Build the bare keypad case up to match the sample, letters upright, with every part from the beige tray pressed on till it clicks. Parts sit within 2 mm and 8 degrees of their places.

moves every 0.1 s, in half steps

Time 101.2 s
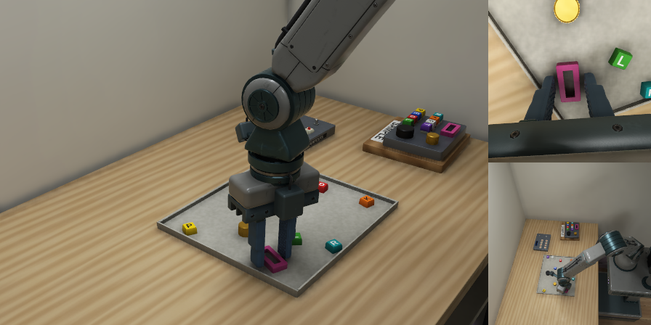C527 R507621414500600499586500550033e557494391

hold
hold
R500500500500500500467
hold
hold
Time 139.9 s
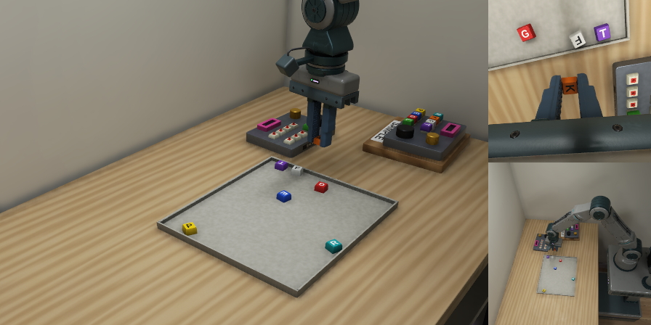C527 R528608485500600500430500571017e576492440

R448500596500490500500
R450502595500492500500
R455504584501492502500
R462508570501494502500
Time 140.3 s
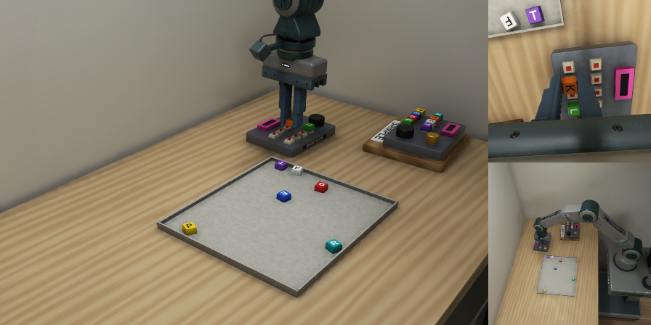C527 R518609504501600499425501566017e570505451

R476516544501496502500
R488524522501498502500
R495518508
hold
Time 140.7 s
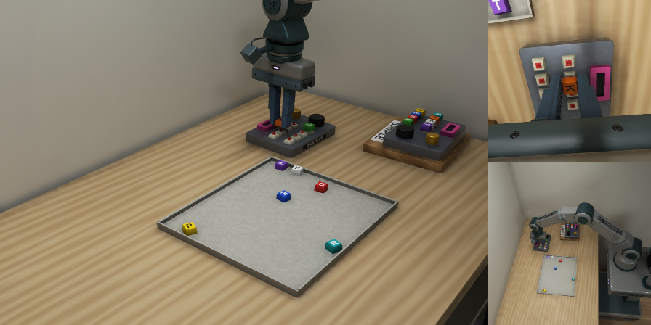C527 R514612511500600500424500565017e568511456

hold
hold
R500502500502498503490
R499506498506498506500
R502508499
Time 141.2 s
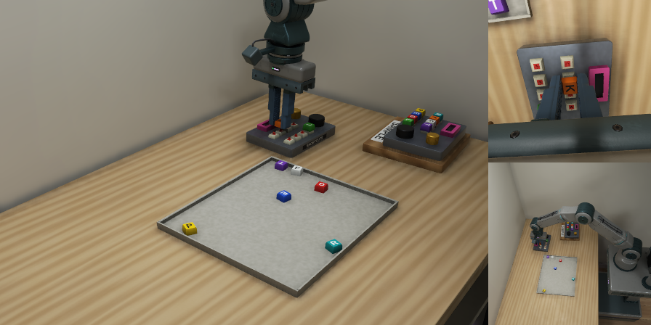C527 R514613511498600502423497564017e568510455

R502510499
R500512500
R500510500
R500510500
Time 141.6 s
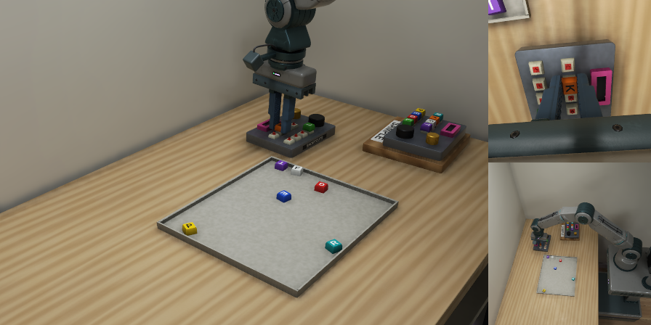C527 R514615511497600503423496564017e568511456

R500510500
R500514500
R500518500
R500518500
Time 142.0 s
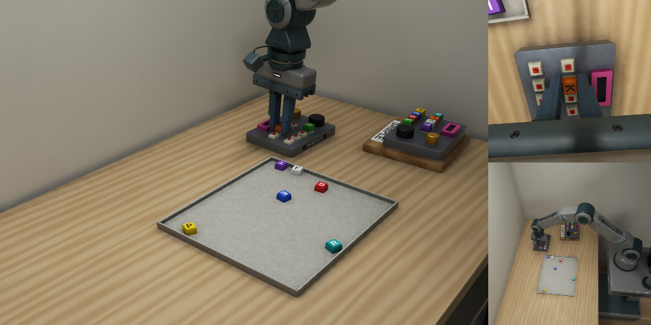C527 R514615511497600503423496564017e568511456

R500516500
R500506500
R500498500
R500494500
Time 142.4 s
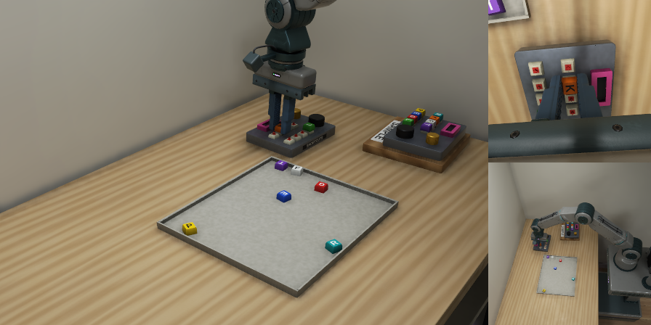C527 R514615511498600502423497564017e568511456

hold
hold
R500494500501500502510
R500494500501500502507
